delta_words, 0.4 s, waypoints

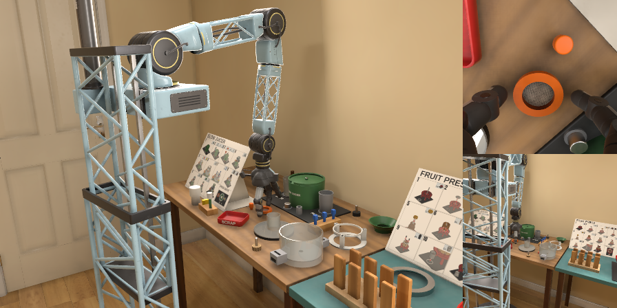R 108 676 1668, 1 100 2, 40 -2 92, 83, tips 0 -55 176, 30 124 158, 0 52 178, -30 120 161. Camera 707, -1 25 97, 100 5 0

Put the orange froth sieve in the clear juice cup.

R down 5 tipaway 0 close 3t500502500i500501500m500498500r500504496
